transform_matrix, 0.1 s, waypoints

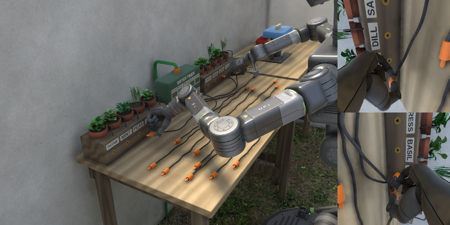R 582 -384 857, 29 -61 -74, 88 47 -3, 3, tips 17 34 106, 18 58 108, 7 45 63, -10 42 57, -22 42 51. L 594 378 858, 18 71 -68, -92 36 13, 3, tips 17 -34 106, 18 -59 108, 6 -45 63, -10 -43 56, -22 -42 51. Base. Camera -141 1270 1524, 53 -73 -44, -83 -56 -6
right matrix: -0.364 0.884 0.292 0.582 0.644 0.466 -0.607 -0.384 -0.673 -0.034 -0.739 0.857; gripper: 0.003; thumb: 0.017 0.034 0.106; index: 0.018 0.058 0.108; middle: 0.007 0.045 0.063; ring: -0.010 0.042 0.057; little: -0.022 0.042 0.051
left matrix: -0.338 -0.924 0.179 0.594 -0.610 0.360 0.706 0.378 -0.717 0.130 -0.685 0.858; gripper: 0.003; thumb: 0.017 -0.034 0.106; index: 0.018 -0.059 0.108; middle: 0.006 -0.045 0.063; ring: -0.010 -0.043 0.056; little: -0.022 -0.042 0.051
base: 0.000 0.000 0.000

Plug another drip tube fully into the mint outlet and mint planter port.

right matrix: -0.545 0.717 0.435 0.590 0.513 0.695 -0.503 -0.307 -0.663 -0.051 -0.747 0.868; gripper: 0.000; thumb: 0.018 0.038 0.104; index: 0.019 0.053 0.106; middle: 0.007 0.044 0.063; little: -0.021 0.041 0.052
left matrix: -0.552 -0.765 0.333 0.597 -0.444 0.607 0.659 0.389 -0.706 0.216 -0.674 0.870; gripper: 0.000; thumb: 0.018 -0.037 0.105; index: 0.019 -0.055 0.106; middle: 0.007 -0.045 0.064; little: -0.021 -0.041 0.051
base: 0.000 0.000 -0.001
